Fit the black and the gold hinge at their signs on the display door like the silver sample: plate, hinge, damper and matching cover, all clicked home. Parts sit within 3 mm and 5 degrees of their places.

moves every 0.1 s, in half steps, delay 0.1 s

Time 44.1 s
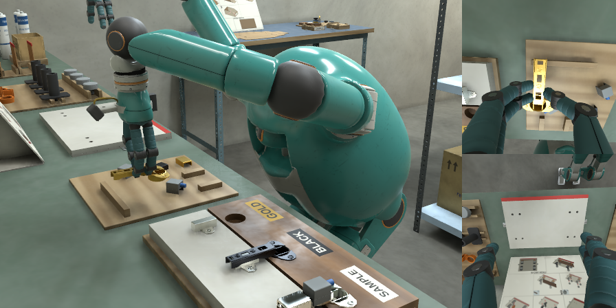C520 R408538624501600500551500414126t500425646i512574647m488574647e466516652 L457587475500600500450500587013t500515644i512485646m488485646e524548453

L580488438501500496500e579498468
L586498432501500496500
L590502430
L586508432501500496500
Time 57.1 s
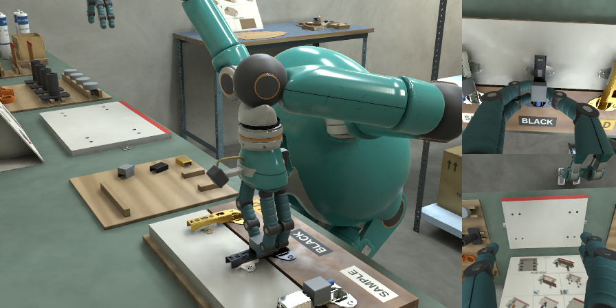C520 R408538624500600500551500414126t500425646i512574647m488574647e466516652 L510596419501600498450502587017t500517644i512483646m488483646e578555443

L499532497m500531485
L499532497m500531485
L499530497
L499520497
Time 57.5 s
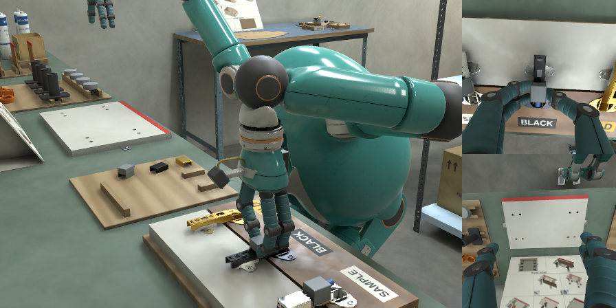C520 R408538624500600500551499414126t500425646i512574647m488574647e466516652 L510596419500600497450503587016t500516643i512482646m488483645e579555443

L499508497
L499502497
L499498497
L499498497
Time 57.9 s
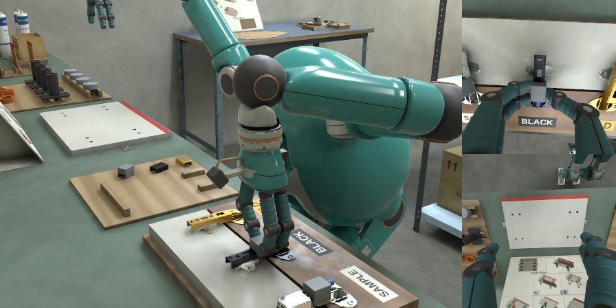C520 R408538624501600500551500414126t500425646i512574647m488574647e466516652 L510596419501600498450503587016t500516644i512483646m488483646e578555443

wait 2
Lt500480491i500517494m500517494
L499500497t500499500i500501500m500501500
Lt500501500i500499500m500499500
Lt500502500i500497500m500497500
L498500499t500502500i500496500m500496500
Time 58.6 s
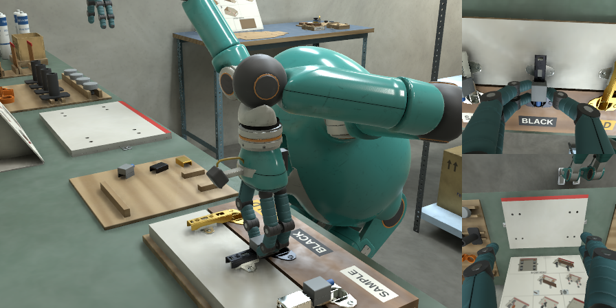C520 R408538624500600500551500414126t500425646i512574647m488574647e466516652 L510596419501600498450502587020t500519645i512481646m488482646e578555443

L500496500t500505500i500494500m500494500
L500484500t500507500m500494500e496490502
L498472503i500496500
L490462515500498500500
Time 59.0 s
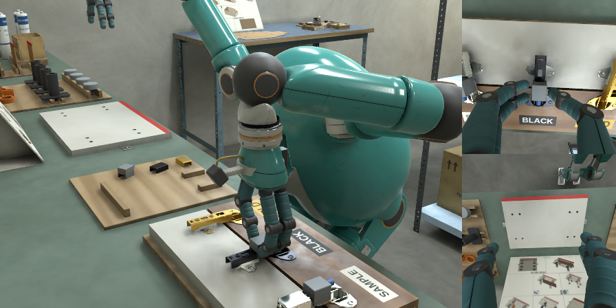C520 R408538623501600500551500414126t500425646i512574647m488574647e466516652 L510594419501600498450502587031t500524645i512476646m488476646e578554443

L481464528500496500500t500501501
L465476549500492500500
L451490571500488500500
L436500590501486498500
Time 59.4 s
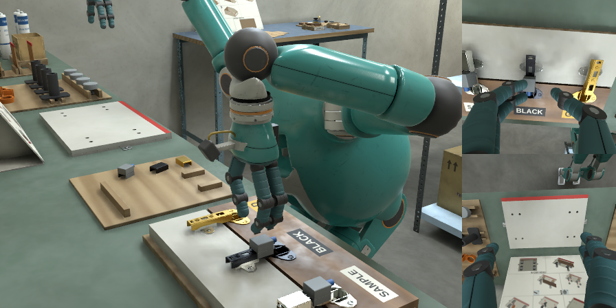C520 R408538623500600500551500414126t500425646i512574647m488574647e466516652 L506587425501600498448502585036t500527645i512474646m488474646e574553443

L427502603503484499500
L422500611502482501500e431486503
L422500611502482501500e422480509
L422500611502484501500
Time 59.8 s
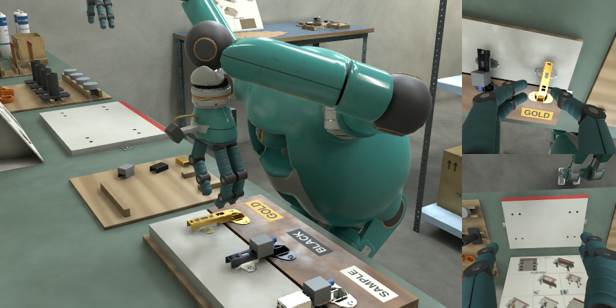C520 R408538623501600500551500414126t500425646i512574647m488574647e466516652 L491587446501600499438502578036t500527646i512474646m488474646e561551443

L423502610502484501500
L423500610502482501500
L422500611502482501500
L423500610502482501500e403482546
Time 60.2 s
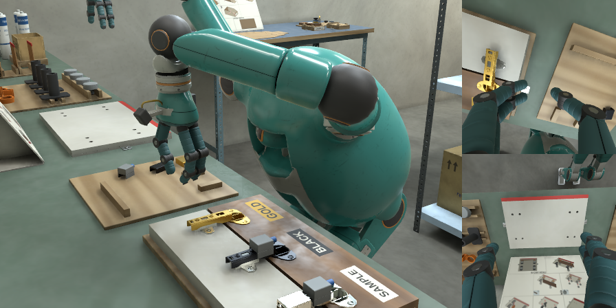C520 R408538623501600500551500414126t500425646i512574647m488574647e466516652 L473587471501600499429501570036t500527646i512474646m488474646e540548447

L422500611502482501500e403480556
L424502608500482500500e406488563
L425504606499484502500e410490570
L431516598501484503500e420496570
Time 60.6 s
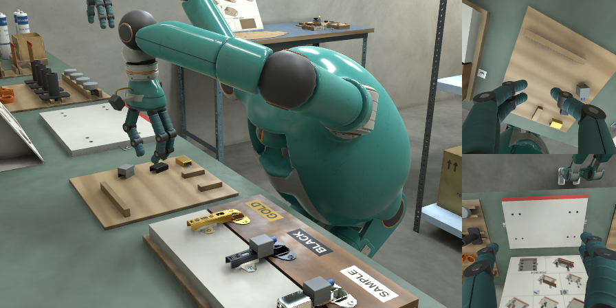C520 R408538623500600500551500414126t500425646i512574647m488574647e466516652 L456587495501600500420501560036t500527646i512474646m488474646e519545459

L440526587502486501500
L454536566502490501500
L470538542501494503500
L486532522
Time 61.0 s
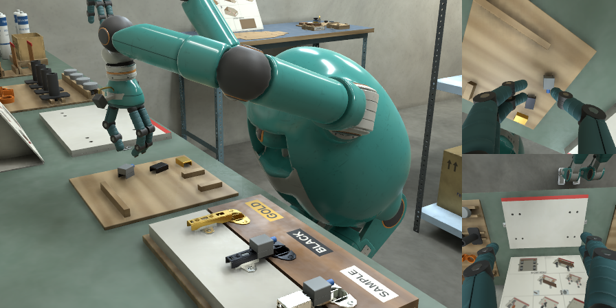C520 R408538624501600500551500414126t500425646i512574647m488574647e466516651 L443592513501600500414501552036t500527646i512474646m488474646e504545472

L494524508
L499512502
hold
hold
